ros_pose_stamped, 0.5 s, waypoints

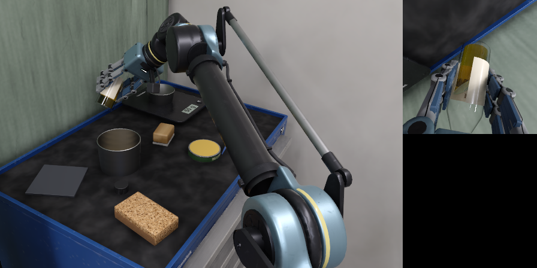R 1138 -579 99, 73 13 -67, 42 68 60, 48. Camera 510 121 515, 38 -77 -51, -88 -48 6
pose: {position: {x: 1.1377, y: -0.5790, z: 0.0989}, orientation: {x: 0.337, y: 0.848, z: 0.215, w: 0.347}}
gripper: {position: 0.0477}

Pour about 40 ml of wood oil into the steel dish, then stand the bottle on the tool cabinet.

pose: {position: {x: 1.1297, y: -0.6196, z: 0.0951}, orientation: {x: 0.462, y: 0.753, z: 0.321, w: 0.340}}
gripper: {position: 0.0365}
